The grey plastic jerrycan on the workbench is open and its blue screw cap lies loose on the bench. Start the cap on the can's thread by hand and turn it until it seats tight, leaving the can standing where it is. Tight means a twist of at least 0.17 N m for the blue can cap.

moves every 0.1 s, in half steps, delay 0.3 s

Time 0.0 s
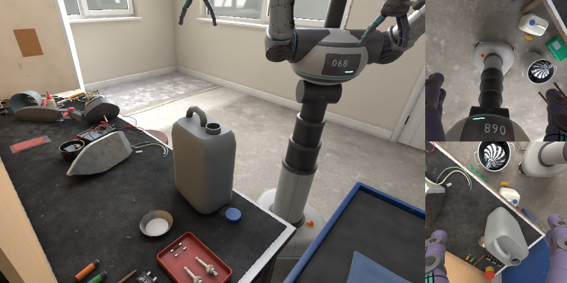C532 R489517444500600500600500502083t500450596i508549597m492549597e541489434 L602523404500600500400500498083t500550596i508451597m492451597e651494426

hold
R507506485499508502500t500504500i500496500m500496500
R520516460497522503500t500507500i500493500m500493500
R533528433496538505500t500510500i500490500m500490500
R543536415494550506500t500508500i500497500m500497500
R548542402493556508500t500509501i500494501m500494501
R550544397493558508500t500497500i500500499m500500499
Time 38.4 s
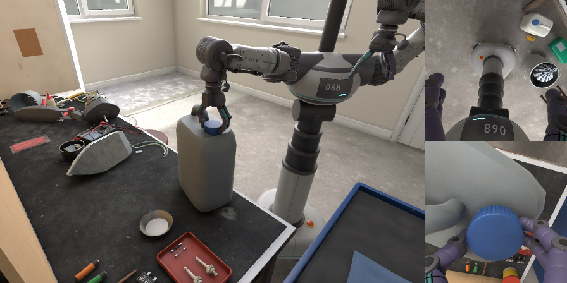C532 R501569380500600500591500458037t500475595i508524596m492522596e546538411 L602542404500600500400500498083t500550596i508451597m492451597e651513426

Rm500501500
Rt500497500i500502500m500502501
Rt500493500i500507500m500507501
Rt500492500i500510500m500509500
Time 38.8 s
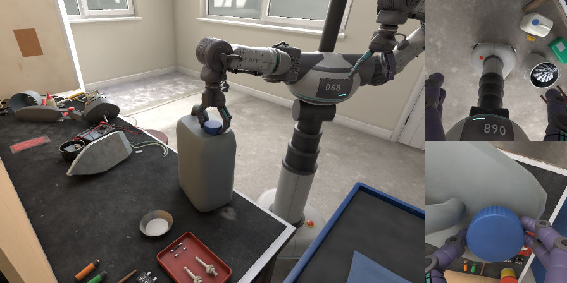C532 R501569380501600500591499459042t500472595i508526596m492525596e546538411 L602542404500600500400500498083t500550596i508451597m492451597e651513426

Rt500496500i500510500m500507500
R500500500i500509500m500503500
Ri500507500
Ri500502500
R499498502i500497500
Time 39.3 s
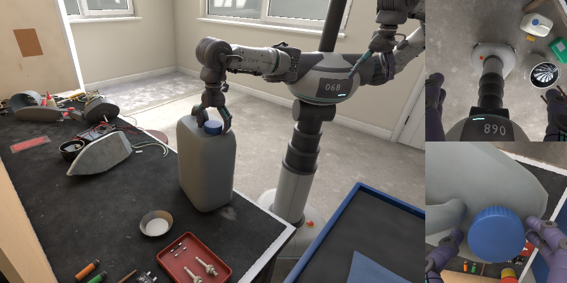C532 R501569380501600500591499459056t500466596i508532596m492533596e546538411 L602542404500600500400500498083t500550596i508451597m492451597e651513426

R499496502t500500501i500496501
R501496503
hold
R500498500i500499500
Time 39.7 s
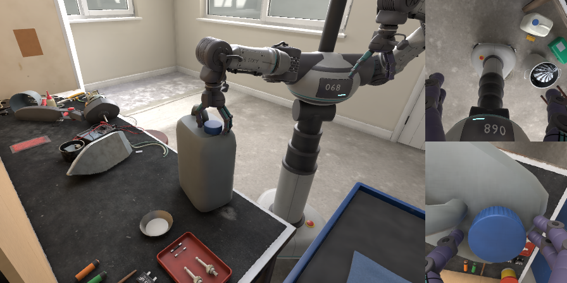C532 R501569380500600500591500459057t500466595i508536596m492533597e546538411 L602542404500600500400500498083t500550596i508451597m492451597e651513426

hold
hold
R501494503
R501488503t500501500i500498500m500498500
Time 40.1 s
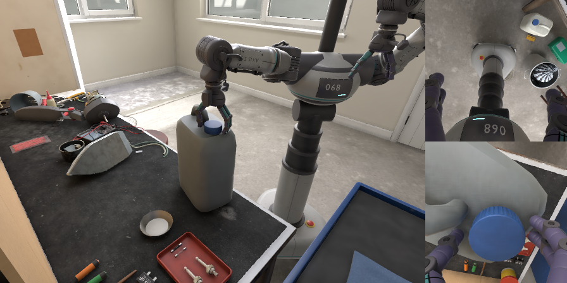C532 R501569380500600500591500459057t500466596i508534597m492533597e546538411 L602542404500600500400500498083t500550596i508451597m492451597e651513426

R502490501t500504499i500495500m500495500
Rm500495500
Rt500504500i500495500m500495500
Ri500495500m500495500
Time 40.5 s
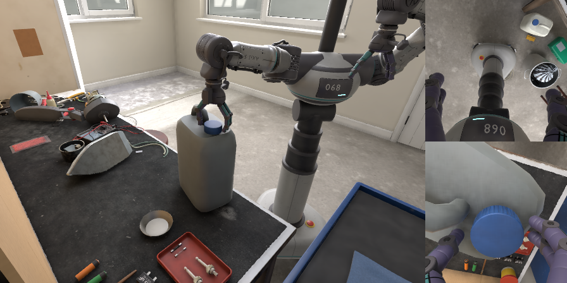C532 R501567380500600500591500459055t500466596i508533597m492532597e546537411 L602542404500600500400500498083t500550596i508451597m492451597e651513426

Rt500502500i500495500m500495500
Rt500502500i500495500m500495500
Rt500503500i500495500m500499500
Rt500505500i500495500m500501500
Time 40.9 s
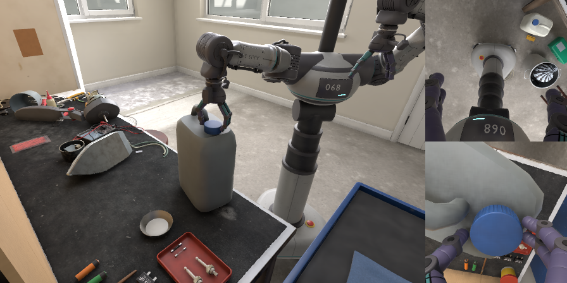C532 R501567380500600500591500459046t500470596i508528597m492527597e546537411 L602542404500600500400500498083t500550596i508451597m492451597e651513426

Ri500500499m500501500
Rt500506499i500494499m500493499
Rt500518495i500484496m500484497
Rt500529489i500475492m500475493
Rt500528489m500477493
R499500502t500522493i500482495m500483496
R499508502i500482495
R500518500500502500500t500521494
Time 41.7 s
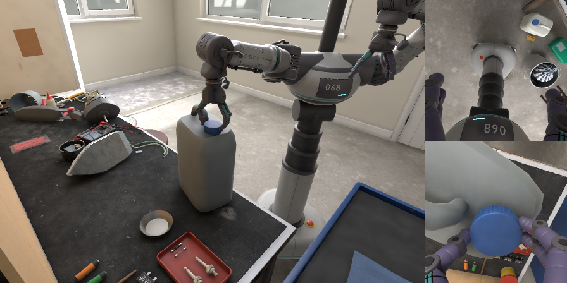C532 R501567380500600500591500459038t500474596i508523597m492524596e546537411 L602542404500600500400500498083t500550596i508451597m492451597e651513426

R500518500500508500500t500524492i500479494m500480495
R500518500502514501500t500527490i500478494m500478494
R498518499502520501500t500530487i500477492m500476492
R497516501500522500500m500476493
R497516501501522498500i500477493
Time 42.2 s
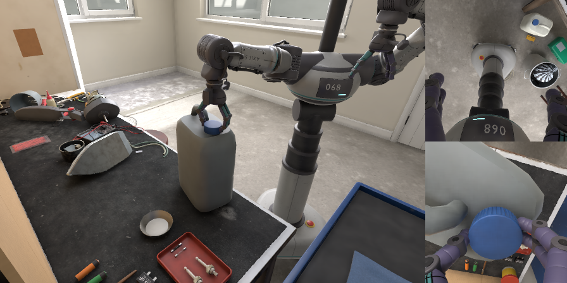C532 R502568380500600499590500457037t500475595i508522596m492524596e546538411 L602542404500600500400500498083t500550596i508451597m492451597e651513426

R498516499503520499500
R498516499502514501500
hold
hold
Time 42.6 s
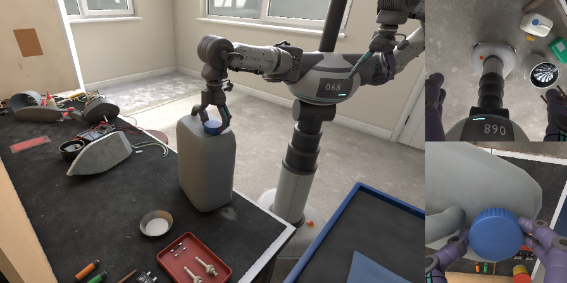C532 R502568380500600499584500447037t500475595i508522595m492524596e546538411 L602542404500600500400500498083t500550596i508451597m492451597e651513426

R498508499501494498500
R498502499501486498500t500523493i500482496m500482496
R499502502502490501500t500508498i500493499m500493499
Rt500499500i500499500m500499500
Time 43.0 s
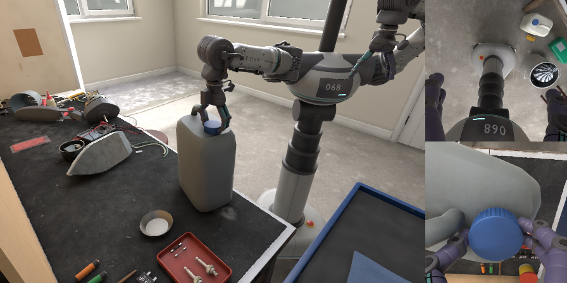C532 R502568380500600500581500441037t500475595i508522595m492524596e546538411 L602542404500600500400500498083t500550596i508451597m492451597e651513426

Ri500500499m500500499
Rt500499500i500500499m500501500
R498502499i500501500
Rt500497500i500502500m500502500
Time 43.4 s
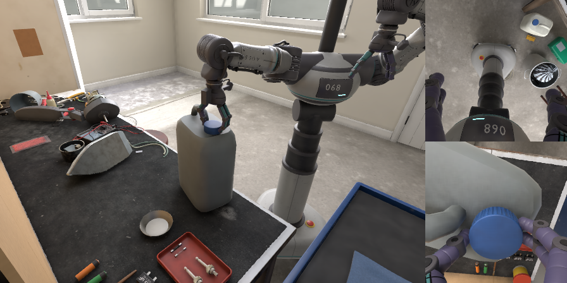C532 R502568380500600500585500447039t500474595i508524596m492525596e546538411 L602542404500600500400500498083t500550596i508451597m492451597e651513426

Rt500493500i500507501m500506500
Rt500494501i500509501m500507501
Ri500507501m500505501
Ri500503501
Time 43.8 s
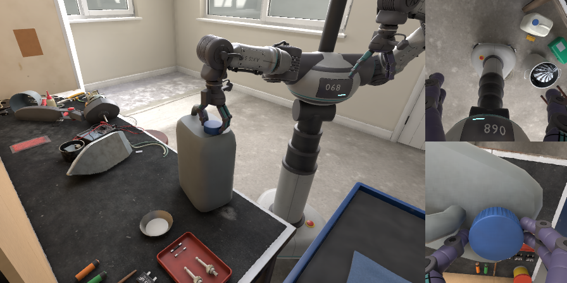C532 R501568380500600500584500446043t500472595i508526595m492527596e546538411 L602542404500600500400500498083t500550596i508451597m492451597e651513426

hold
R501496503t500499500m500501500
R503476503t500496500i500504500m500504500
R504454508t500494500i500505500m500506500
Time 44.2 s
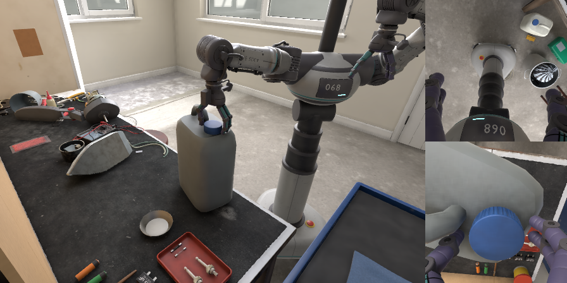C532 R501569380500600500584500446056t500466596i508534597m492533597e546538411 L602542404500600500400500498083t500550596i508451597m492451597e651513426

R512440521e509456516
R520434534e526444522
R530438548e545442524
R536450556e554446527
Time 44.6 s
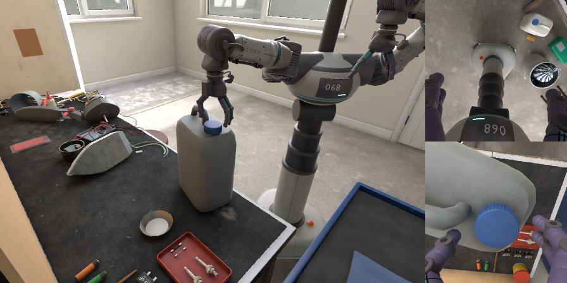C532 R502562381500600500584500446064t500462596i508537597m492537597e546535412 L602542404500600500400500498083t500550596i508451597m492451597e651513426

R533462553e550456527
R527472545e537470521
R514484526
hold
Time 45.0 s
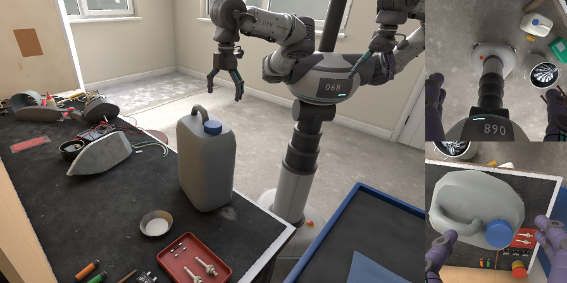C532 R509550392500600500584500446067t500460596i508538597m492539597e554523417 L602542404500600500400500498083t500550596i508451597m492451597e651513426

hold
hold
hold
hold
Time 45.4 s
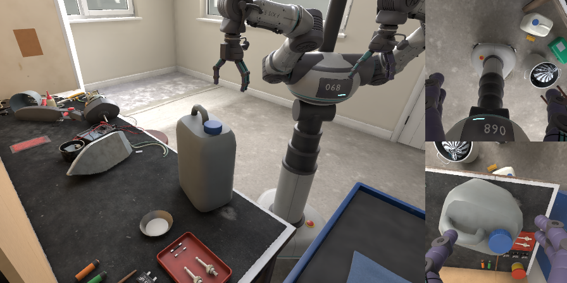C532 R511547396500600500584500446067t500460596i508538597m492539597e559519420 L602542404500600500400500498083t500550596i508451597m492451597e651513426

hold
hold
hold
hold
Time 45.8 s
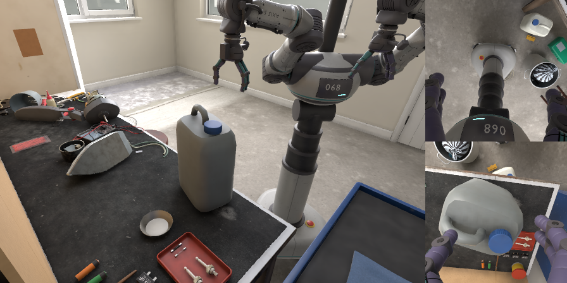C532 R511547396500600500584500446067t500460596i508538597m492539597e559520420 L602542404500600500400500498083t500550596i508451597m492451597e651513426

hold
hold
hold
hold
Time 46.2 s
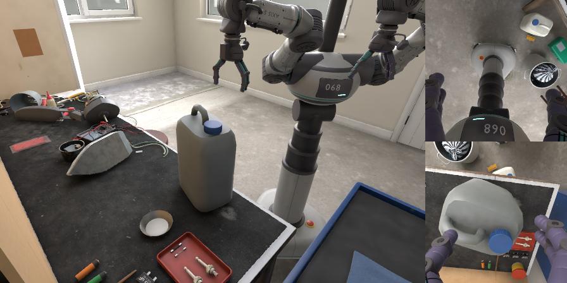C532 R511547396500600500584500446067t500460596i508538597m492539597e559520420 L602542404500600500400500498083t500550596i508451597m492451597e651513426

done
